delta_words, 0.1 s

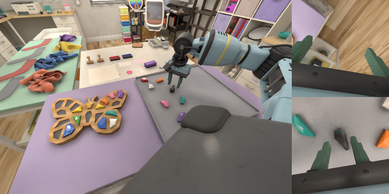R 151 372 459, 0 100 0, -81 -1 58, 42. L -433 143 -108, 0 100 0, -73 0 -68, 110. Base. Head -43 46. Camera 429, 0 72 70, 100 0 0

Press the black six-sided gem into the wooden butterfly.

R down 8 away 1 tipaway 0 L right 0 B500500500 E500500
